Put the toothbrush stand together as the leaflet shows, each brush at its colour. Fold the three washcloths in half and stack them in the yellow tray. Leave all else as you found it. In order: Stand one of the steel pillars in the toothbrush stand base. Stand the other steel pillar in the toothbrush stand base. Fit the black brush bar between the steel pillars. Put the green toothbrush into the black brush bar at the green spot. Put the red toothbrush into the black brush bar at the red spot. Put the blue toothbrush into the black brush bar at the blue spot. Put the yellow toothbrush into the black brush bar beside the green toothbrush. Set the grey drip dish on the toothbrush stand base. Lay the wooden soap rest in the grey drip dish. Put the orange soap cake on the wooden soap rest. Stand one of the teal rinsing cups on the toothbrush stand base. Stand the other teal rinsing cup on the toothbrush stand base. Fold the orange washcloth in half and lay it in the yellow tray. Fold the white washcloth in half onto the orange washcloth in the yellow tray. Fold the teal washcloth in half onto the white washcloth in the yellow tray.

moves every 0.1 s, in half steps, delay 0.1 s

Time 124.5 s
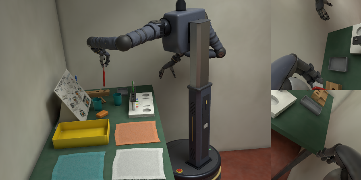C523 R551708810500600500400500507096t515488623i521606624m504606625r487607622l472604602e655664811 L437654742482597519427500431006t515465624i523441626m507447625r490458558l478459553e480599662

L555502453501524498500t502495499m499500500
L555500453498524499500r500500501
L555502453498524499500t502494498i499507497
L555502453500522500500t502493498m500503498r499500500
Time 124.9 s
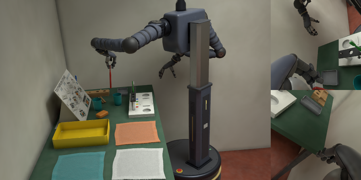C523 R551708810500600500400500507096t515488623i521606624m504606625r487607622l472604602e655664811 L447654733485596522417500444006t515466625i524442626m506447625r490458558l478459553e487601657

L554502452498522499500
L554500452498524499500t502494498i499506498m500502499e546506481
L554500455500524500500e546508484
L554502455501522498500t503495499m500500501l501501501e548504485
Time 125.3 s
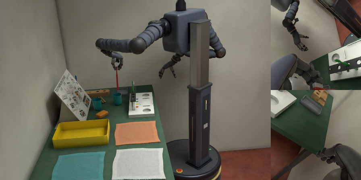C523 R551708810500600500400500507096t515488623i521606624m504606625r487607622l472604602e655664811 L459654723489597524409500459005t515466624i524442625m506449624r490458558l478459553e497601653

L554502452498522499500t502495499i499505498r500500501e550500484
L555502453498522499500
L549502462498522499500t502495499i499505499
L536504474498520499500r500500501l500500501e522474493
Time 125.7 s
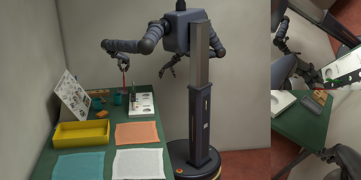C523 R551708810500600500400500507096t515488623i521606624m504606625r487607622l472604602e655664811 L471655713493597525403500475005t515466624i524442625m506449625r490458559l479460554e509602649

L526506484498520499500t502496499e508468496
L524508487498518499500e507478497
L525508489498518499500e507480497
L528508485498518499500e504472501
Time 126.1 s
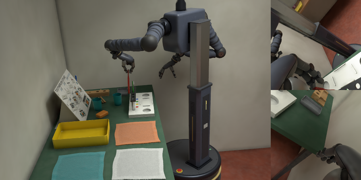C523 R551708810500600500400500507096t515488623i521606624m504606625r487607622l472604602e655664811 L479656708498597525400500491006t515466624i524442626m506449625r490458560l478460554e513596648

L523506489497514500500e502474501
Le499486502
L501500498500502500500
hold
